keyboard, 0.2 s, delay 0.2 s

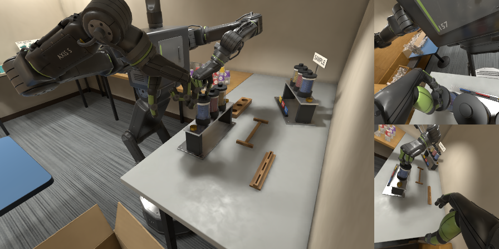R -47 208 420, -1 100 0, 89 1 46, 77, tips 15 1 124, 24 92 125, 6 93 126, -10 40 66, -21 39 59. L 43 314 745, -3 100 -3, 99 4 16, 10, tips 12 -28 124, 23 -48 124, 8 -59 126, -10 -43 55, -22 -42 50. Base. Camera 573, -3 53 85, 100 6 0

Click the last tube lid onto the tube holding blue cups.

R> w1 x1 L> f6 x10 thumb 3 -2 -1 index 0 1 -1 middle 1 1 0
